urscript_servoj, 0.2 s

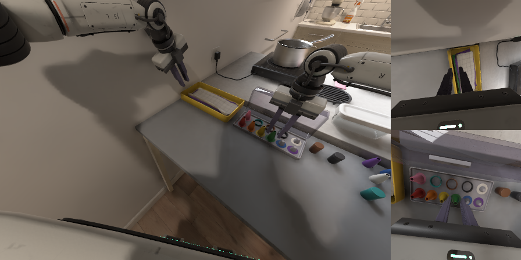R joints 102 40 -104 85 -81 85 -106, 527 -231 47, 0 0 -100, -50 -87 0, 30. L joints 114 25 -117 65 -67 60 -86, 679 159 141, 39 -19 -90, 77 -46 43, 20. Torso joints 338. Base. Head 10 48. Camera 148 14 425, 66 12 -74, 17 -98 0
servoj([1.7767, 0.6926, -1.8069, 1.4866, -1.4074, 1.4795, -1.8529]) # right
rq_move(196) # right
servoj([1.9875, 0.4406, -2.0460, 1.1316, -1.1726, 1.0396, -1.5001]) # left
rq_move(215) # left
set_torso([0.338])
set_base([0.000, 0.000, 0.0000])
set_head([0.1753, 0.8379])

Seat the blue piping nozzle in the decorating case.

servoj([1.8089, 0.7139, -1.7908, 1.4925, -1.3895, 1.5214, -1.8662]) # right
set_base([0.000, 0.000, -0.0001])
